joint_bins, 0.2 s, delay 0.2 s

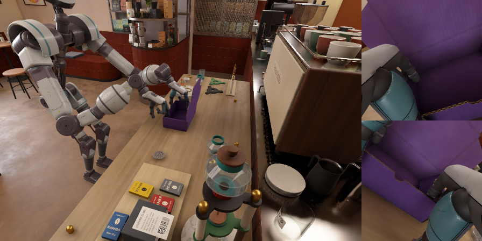R joints 52 20 -35 109 0 -89 36, 747 -94 54, 15 -14 -98, 99 -3 15, 54, tips 22 7 154, 21 109 155, 9 55 93. L joints 60 18 -34 95 15 -83 44, 823 71 55, 5 -11 -99, -99 -13 -4, 62, tips 22 -2 153, 21 -114 155, 9 -54 93. Torso joints 483. Base. Camera 1145 -990 693, -23 79 -57, 96 29 1

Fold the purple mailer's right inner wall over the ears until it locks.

127 129 128 130 128 127 128 113 128 128 128 128 128 128 128 128 128 128 128 128 128 128 128 128 131 128 128 128 128 128 128 128 128 128 128 128 128 128
